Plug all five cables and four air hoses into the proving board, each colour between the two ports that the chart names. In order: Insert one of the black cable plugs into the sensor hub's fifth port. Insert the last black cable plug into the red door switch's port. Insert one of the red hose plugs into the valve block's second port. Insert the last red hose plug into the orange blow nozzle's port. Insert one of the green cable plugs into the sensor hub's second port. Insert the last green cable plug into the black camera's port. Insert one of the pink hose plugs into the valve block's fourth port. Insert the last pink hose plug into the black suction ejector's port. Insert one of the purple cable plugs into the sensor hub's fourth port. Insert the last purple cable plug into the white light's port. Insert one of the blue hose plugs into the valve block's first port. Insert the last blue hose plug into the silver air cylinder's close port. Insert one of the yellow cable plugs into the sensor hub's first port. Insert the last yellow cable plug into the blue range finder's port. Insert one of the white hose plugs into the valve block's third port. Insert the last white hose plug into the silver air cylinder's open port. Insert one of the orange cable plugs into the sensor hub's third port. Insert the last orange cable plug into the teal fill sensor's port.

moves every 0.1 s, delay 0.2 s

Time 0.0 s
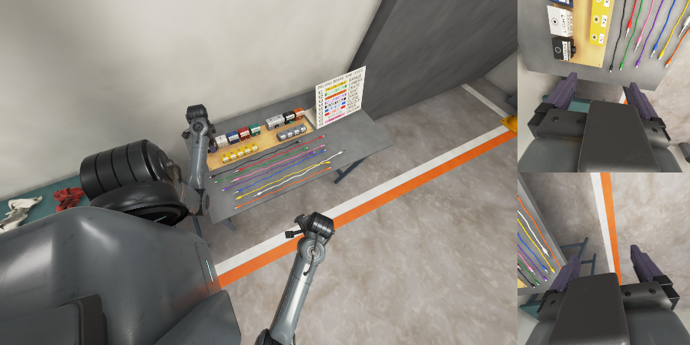C566 R550697268500600500542500409094e510650187 L438693378500600500542500409094e444652289 E566566

hold
B501502504
B505506513
B511512525
B516518538
B519523549
B522527557
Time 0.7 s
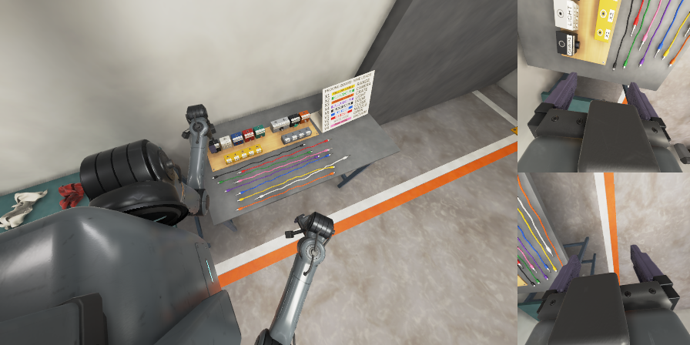C565 R546696273500600500544500410094e508649191 L432692380500600500544500410094e440651291 E566566

B525531564
B527534570
B527536573
B527536573
B527535572
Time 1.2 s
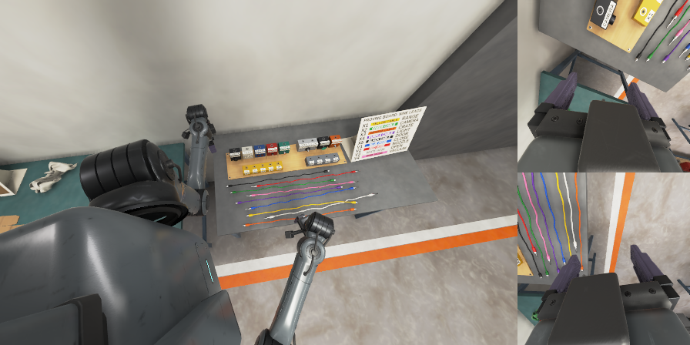C565 R548696274500600500544500410094e509648188 L434691381500600500544500410094e443651290 E566566

B526532568
B524529562
B521526554
B517522544
B513516533
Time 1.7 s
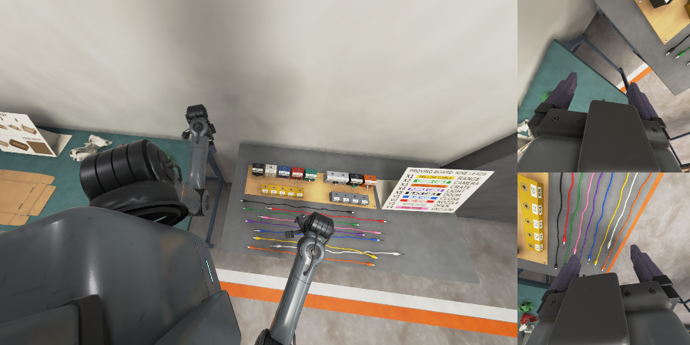C566 R547698276500600500542500409094e507651191 L434694384500600500543500410094e442653294 E566566

B508509522
B504504510
B504501507
B509501516
B518504530
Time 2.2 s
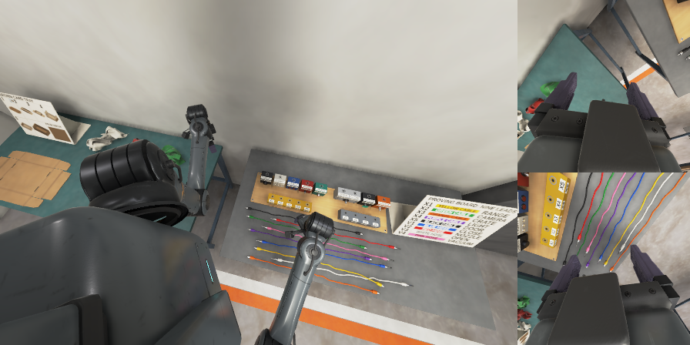C565 R552692268500600500541500409094e512644187 L440687378500600500542500409094e446647289 E566566

B525506542
B531507552
B536509561
B540510568
B542511572
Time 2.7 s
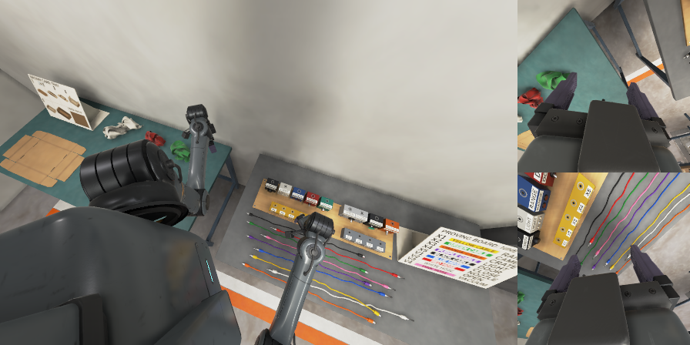C565 R546695270500600500543500410094e505648186 L433691378500600500543500410094e440650288 E566566

B543511573
B542511572
B540511570
B537510564
B532508556
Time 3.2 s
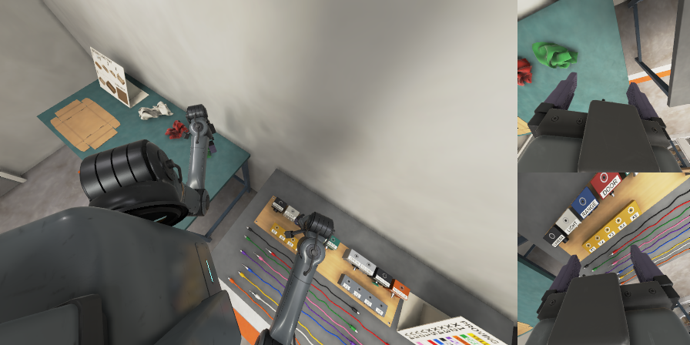C565 R544693280500600500546500411094e509646197 L427689384500600500546500411094e437648296 E566566

B527506546
B521505535
B513503523
B506501511
hold
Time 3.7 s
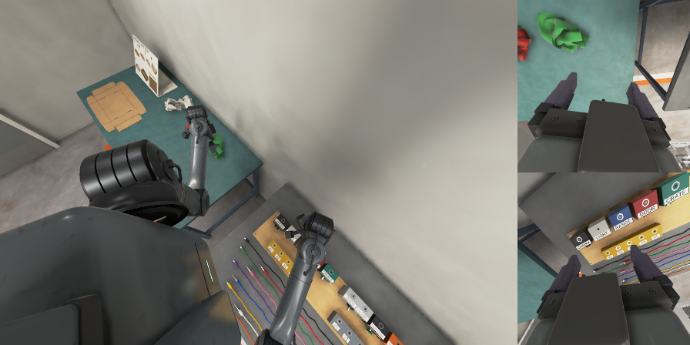C566 R548697270500600500543500410094e509650188 L434693378500600500544500410094e441652289 E566566

hold
hold
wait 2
R500501500 L500501500
R500507500e500507500 L500507500e500507500
R500516500e500516500 L500516500e500516500
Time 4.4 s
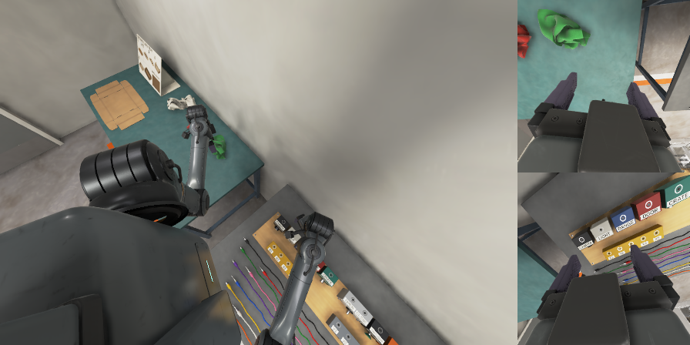C566 R547697268500600500542500409094e508650187 L435693377500600500542500409094e441652288 E566566

R500522500e500521500 L500522499e500521500
R500524500e500521500 L500524500e501521499
R500523500e500520500 L500523500e501520500
R500518500e500520500 L500518500e500520500
R500510500e500517500 L500510500e499517501
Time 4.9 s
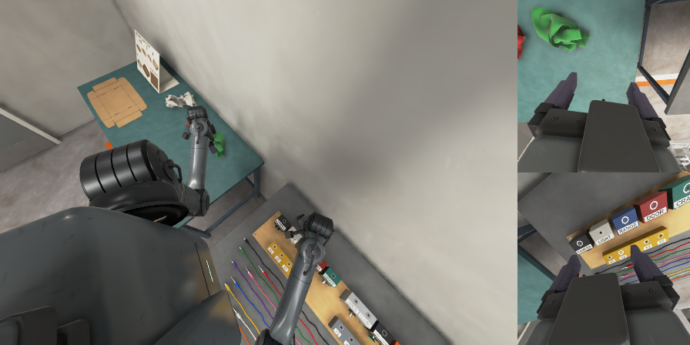C566 R550699271500600500542500409094e511650189 L438695380500600500542500409094e444653291 E566566

hold
hold
hold
hold
L500501500
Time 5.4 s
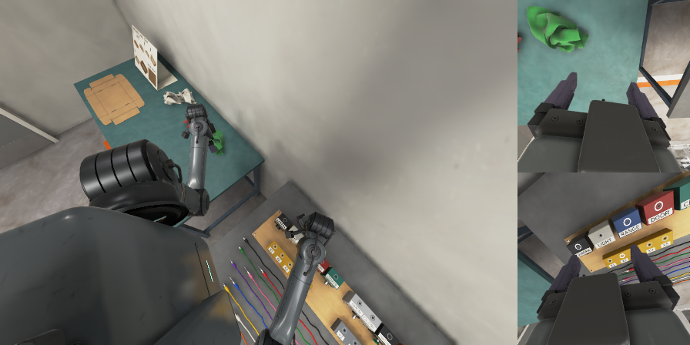C566 R548696266500600500541500409094e508649185 L438692377500600500541500409094e443652288 E566566

E495500
E479501
E454501
E426502
E399503
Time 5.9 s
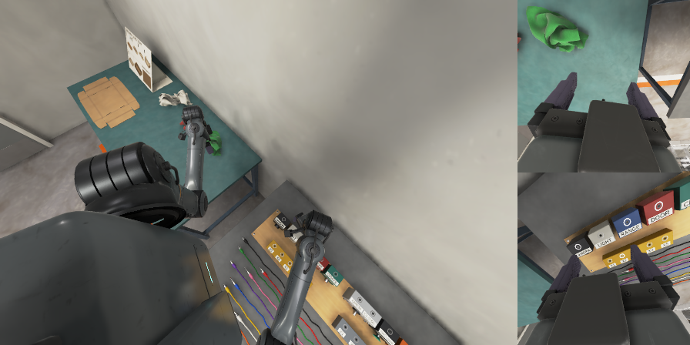C565 R545695269500600500543500410094e507648188 L432691377500600500543500410094e439650289 E561566

E375503
E356504
E342504
E335505
E335504
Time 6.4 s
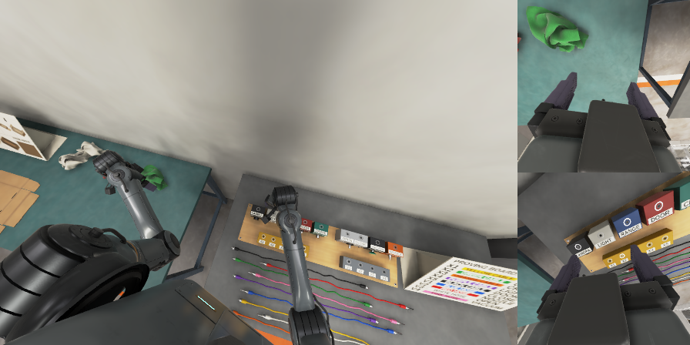C567 R522698288500600500585500448094e534651199 L368694317500600500585500448094e422654246 E522567

E340504
E352504
E369504
E391503
E418502
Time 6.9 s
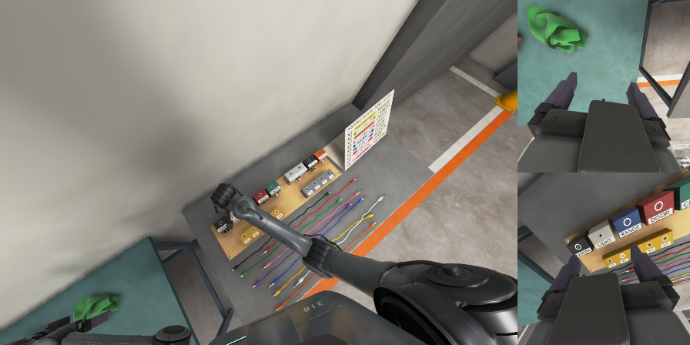C568 R471696285500600500593500536094e549648240 L354691180500600500593500536094e443651180 E472568

E448501
hold
hold
hold
hold
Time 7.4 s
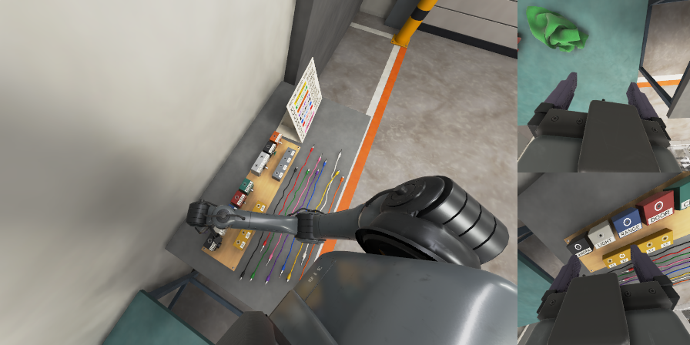C568 R451696272500600500570500571094e541649264 L388692129500600500570500571094e469652166 E455568

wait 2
R501501501500500500460
R508503506502497500460
R515505512504494500460
R520507515506490501500
R521508517508486501460
R522508518509484499461
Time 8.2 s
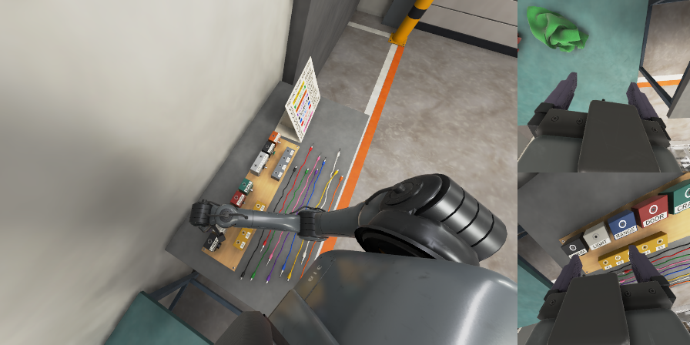C568 R455698275499600504565497576074e547651268 L389692128500600500569500572094e470652166 E455568

R522508519510485499500
R523508519510485498500
R524508520510485497500
R524508520510486497500
R525508520510486496500
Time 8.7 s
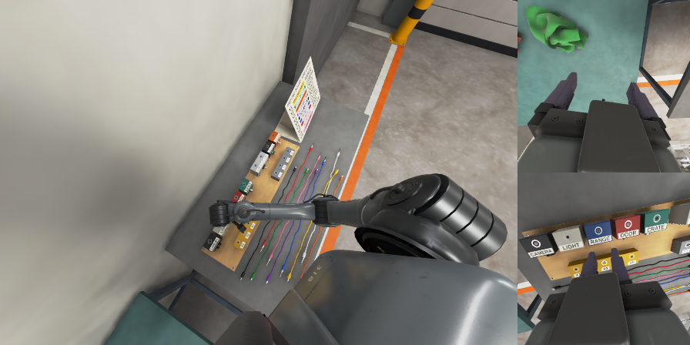C568 R467702285497598520542483589028e558651279 L389692128500600500569500572094e470652166 E455568

R526509521511487494500
R527508522511487494500
R528508522510487493500
R528509521510488491500
R527509521510489490500
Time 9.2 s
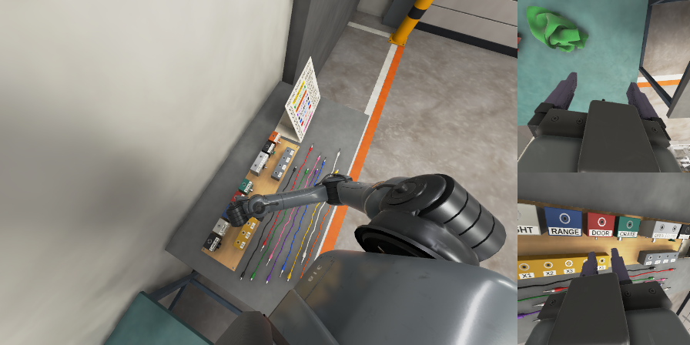C568 R481707297497592540515461591028e569645297 L389692128500600500569500572094e470652166 E455568

R528508522509489490500
R530508522508489489500
R530509522508490488500
R529509522508490487500
R529508522507491486500
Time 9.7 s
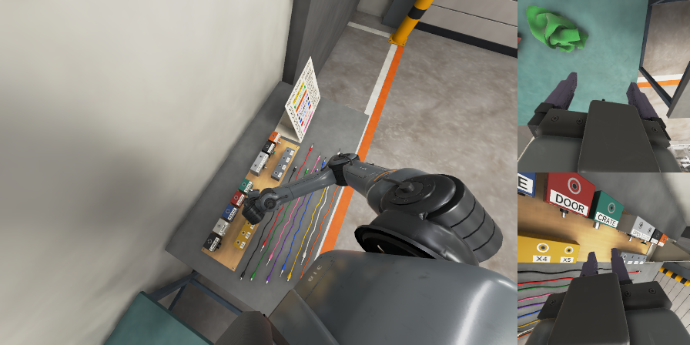C568 R497711309502583556486445582028e573636312 L389692128500600500569500572094e470652166 E455568

R530508522506491485500
R530509520505491485500
R529509520504492485500
R528509520503492484500
R527508519502493484500
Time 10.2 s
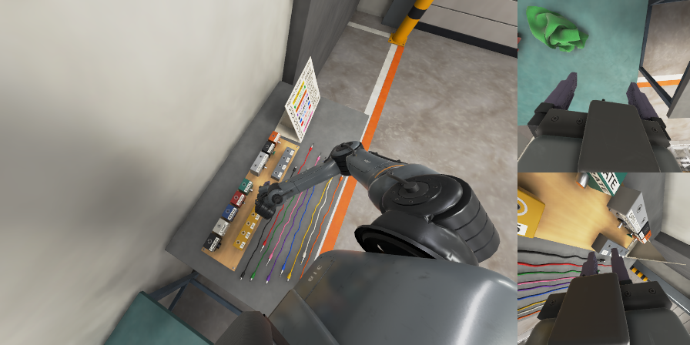C568 R513716321512572568456442569028e575630319 L389692128500600500569500572094e470652166 E455568

R527508519501493484500
R527509518500493483500
R526508518500493483500
R524508517499493484500
R524508517497493484500
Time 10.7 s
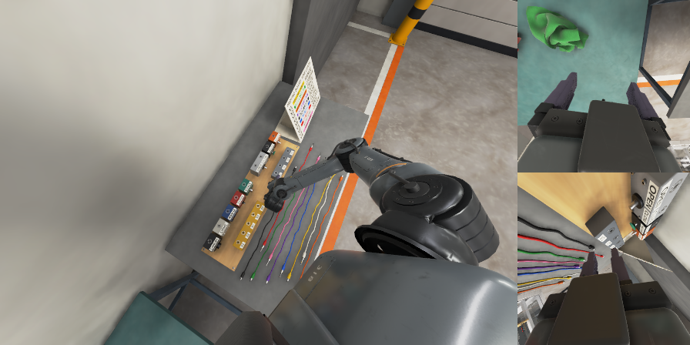C568 R530722334524563573429460558028e578628320 L389692128500600500569500572094e470652166 E455568

R524508517496494483500
R523509516496494484500
R521510515496494485500
R520510516496495487500
R515509514497497492500
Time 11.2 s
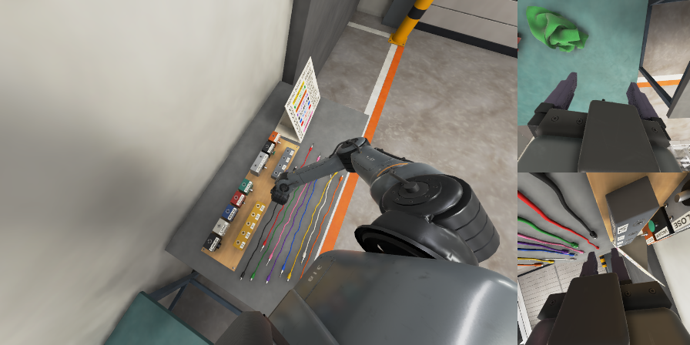C568 R543727343534558574413488549028e578628320 L389692128500600500569500572094e470652166 E455568

R510507510498499496500
R505504505
R501502501
hold
hold
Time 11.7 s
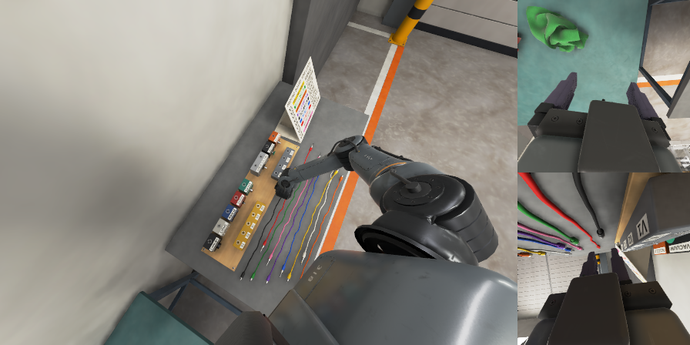C568 R549730349537557573411500545028e577627321 L389692128500600500569500572094e470652166 E455568

R504508508493500504500
R509518515486500507500
R511523518484500508500
R508525513485500508500e500486512
R504519506491499505500
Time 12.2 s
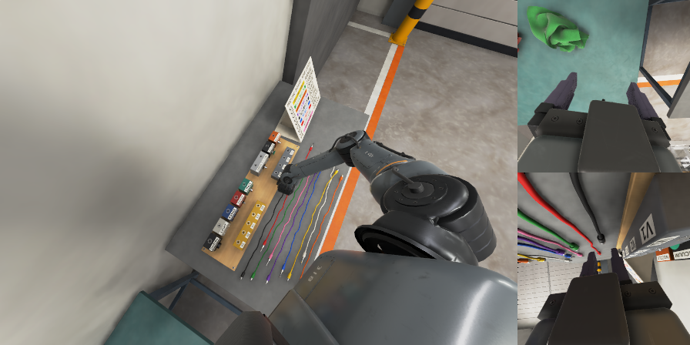C568 R552736353533569564411500545028e578622326 L389692128500600500569500572094e470652166 E455568

R501512503497500502500
R500506500499500501500
hold
R500503500500500500472
hold
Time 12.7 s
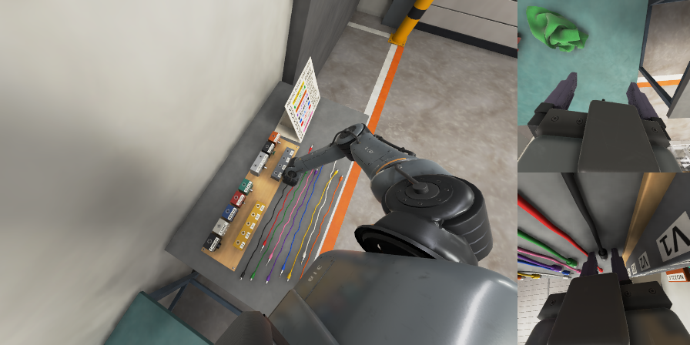C568 R553743356529577556411500545028e576621327 L389692128500600500569500572094e470652166 E455568

hold
hold
hold
hold
hold
hold
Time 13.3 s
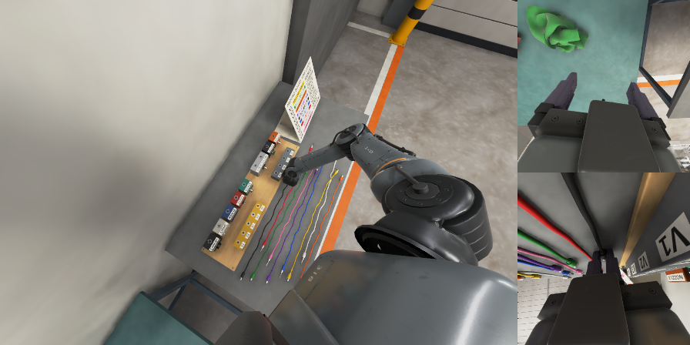C568 R553743356529577556411500545013e576621328 L389692128500600500569500572094e470652166 E455568

R500491500499501501500
R500478499497502502500
R498469497494505505500
R494468492490508508500
R492473489487509510500
R491478487487510510500
